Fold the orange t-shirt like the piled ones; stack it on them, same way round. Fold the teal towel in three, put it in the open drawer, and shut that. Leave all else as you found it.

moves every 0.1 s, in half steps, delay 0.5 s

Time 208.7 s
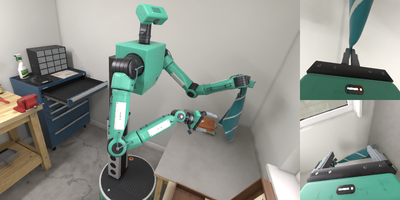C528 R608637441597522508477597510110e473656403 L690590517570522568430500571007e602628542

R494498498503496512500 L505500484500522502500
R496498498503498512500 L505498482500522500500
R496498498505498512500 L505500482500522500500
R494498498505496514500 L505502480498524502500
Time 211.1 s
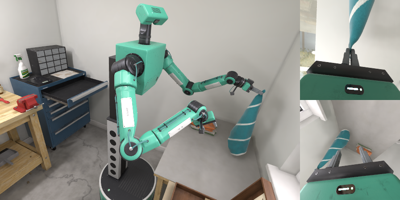C528 R604639434561572532421557522060e494636378 L698596484588527460541500591005e601633566

R498504494499506518500 L496506472500536500500
R498504494499506518500 L496504472498534500500
R498504492499506518500 L495504474498532500500
R498504492499506518500 L495504474500530500500
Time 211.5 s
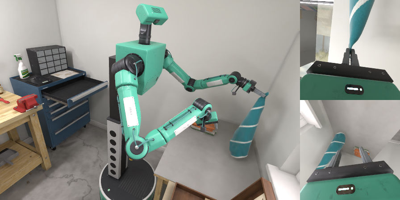C528 R604640432551581529414545526060e500633378 L699598477574527438564500577005e605628573

R498506494499506516500 L495504476500528500500
R498504494499504514500 L493504476500528500500
R498504494499504514500 L493504478500528500500
R498502494499504514500 L495502480500526500500
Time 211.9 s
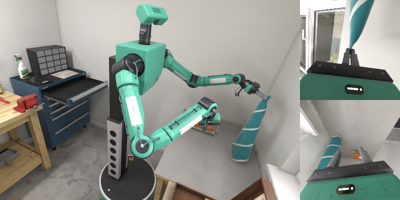C528 R604641431540588526410532530060e506631379 L699599470556527422581500558005e609620577

R500504496499506514500 L495502480500524500500
R500504496499504512500 L495504482500522500500
R498504496499504512500 L493502482500522500500
R498504496499504512500 L493502484500520500500
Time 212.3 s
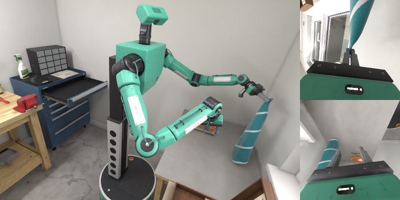C528 R605643429530592525408521533060e510630379 L699601465539527412592500540005e612616574

R498504496499504510500 L495502486500520500500
R498502496499504510500 L495504486500520500500
R498502498499504510500 L495504486500518500500
R500502498499502510500e518484499 L495502486500516500500
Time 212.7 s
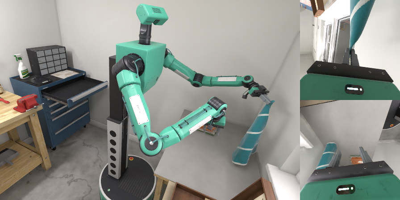C528 R605644428523594524408513536060e514628380 L699602461524527407597500525005e614614566

R500500500500502506500 L494498494500510500500
R498498500
hold
L496496504
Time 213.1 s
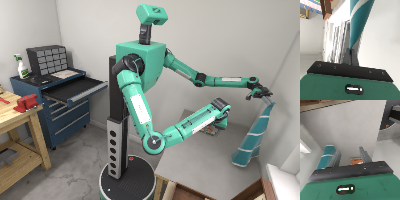C528 R605645427515596523408505539060e517627381 L699603457508527404600500508005e616610558

hold
hold
hold
R498498498 L494496500
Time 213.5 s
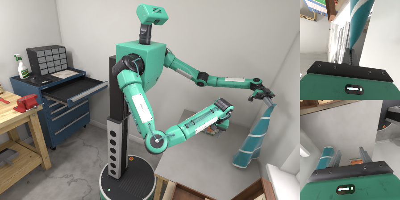C528 R606646426510597522409500541060e519625381 L698604455501527404600500501005e617606554

hold
hold
R498498502
hold
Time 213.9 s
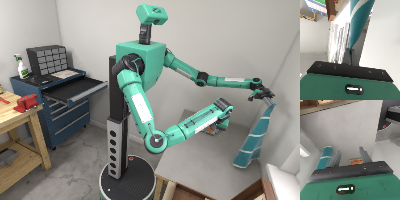C528 R605646426510597522409500541060e519625381 L698604455501527404600500501005e617606554

hold
hold
hold
hold
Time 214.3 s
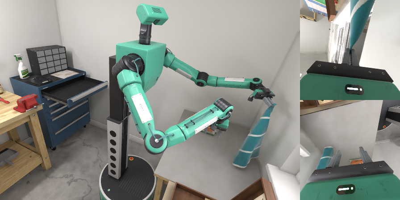C528 R605646426510597522409500541060e519625381 L698604455501527404600500501005e617606554

hold
hold
hold
hold
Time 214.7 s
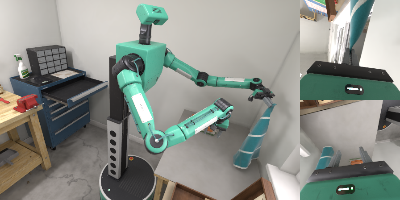C528 R606646426510597522409500541060e519625381 L698604455501527404600500501005e617606554

L488508505500502498500
L480518507
L475522511498502500500
L475520511
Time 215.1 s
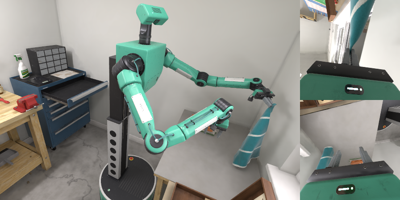C528 R606646426510597522409500541060e519625381 L698604455501527404600500501005e617606554

L473524509
L473524509
L473524511
L471524510e491518518
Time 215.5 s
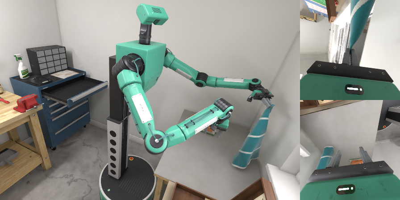C528 R606646426510597522409500541060e519625381 L696606456501527404600500500005e616609555

L471526510500502500500
L471528510
L467530510
L467530512500502498500
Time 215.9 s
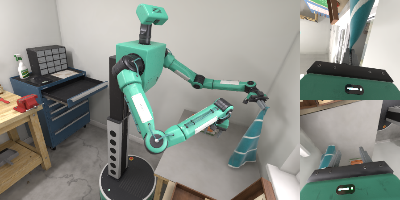C528 R606646426510597522409500541060e519625381 L692612457500526403600500500005e613615559

L467532514502502496500
L465532514502502496500
L463534514502502496500
L463536514502502494500
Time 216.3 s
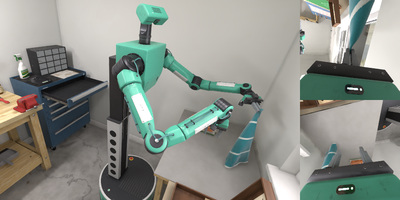C528 R606646426510597522409500541060e519625381 L686618459500526404600500500005e610621565

L461538516502502494500
L459540516502504496500
L459540516502504496500
L459542518502502494500
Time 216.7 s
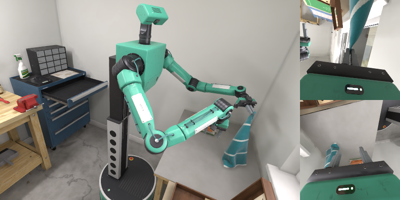C528 R606646426510597522409500541060e519625381 L680625462500528404600498499005e606627570

L457542520502502494500e474522529
L455544519502502494500e474520529
L455544517502502494500
L455546517502504494500
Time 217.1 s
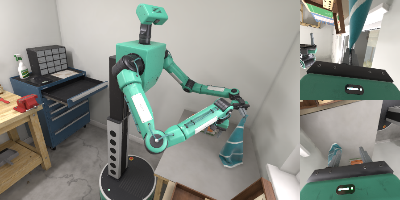C528 R606646426510597522409500541060e519625381 L672634465499529404600494498005e600633576

L453546519502504494500
L457542518502502494500
L471524512
L488508505
